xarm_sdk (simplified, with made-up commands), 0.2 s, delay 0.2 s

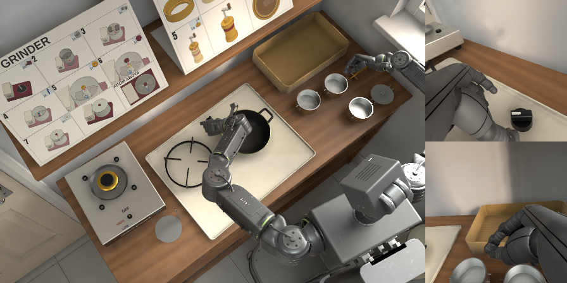R 565 -358 219, 0 77 -64, 100 0 0, 0, tips 8 39 103, 18 38 103, 5 37 58, -8 35 51, -18 34 47. L 669 179 69, 48 -15 -86, -29 -96 0, 40, tips 13 -3 105, 13 -75 106, 5 -36 62, -8 -34 55, -18 -33 50. Base. Camera 3 487 1629, 35 -16 -92, -44 -90 -1
right.set_servo_cartesian([565.3, -357.7, 219.4, 179.6, -50.0, 90.5])
right.set_gripper_position(0)
right.move_thumb(8.3, 39.1, 103.3)
right.move_index(18.1, 37.6, 102.7)
right.move_middle(5.2, 37.0, 57.6)
right.move_ring(-8.1, 34.8, 51.3)
right.move_little(-18.2, 34.0, 46.5)
left.set_servo_cartesian([669.3, 179.4, 69.4, -179.8, -30.2, -17.2])
left.set_gripper_position(418)
left.move_thumb(13.1, -3.4, 104.6)
left.move_index(13.1, -74.8, 105.6)
left.move_middle(5.2, -36.4, 62.3)
left.move_ring(-8.3, -34.2, 55.1)
left.move_little(-18.0, -32.7, 50.3)
base.move(0.0, 0.0, 0.0)

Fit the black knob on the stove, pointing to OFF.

right.set_servo_cartesian([565.3, -357.7, 219.5, 179.6, -50.0, 90.5])
right.move_thumb(9.9, 37.3, 103.7)
right.move_index(17.1, 37.6, 102.7)
right.move_middle(5.2, 36.7, 58.4)
right.move_ring(-8.1, 34.9, 51.2)
right.move_little(-18.0, 34.1, 46.5)
left.set_servo_cartesian([689.3, 173.0, 29.6, -179.7, -30.2, -17.2])
left.set_gripper_position(337)
left.move_thumb(12.1, -9.0, 104.6)
left.move_index(12.1, -69.0, 105.6)
left.move_middle(5.2, -36.4, 62.4)
left.move_little(-17.9, -32.7, 50.4)
base.move(0.0, 0.1, 0.0)
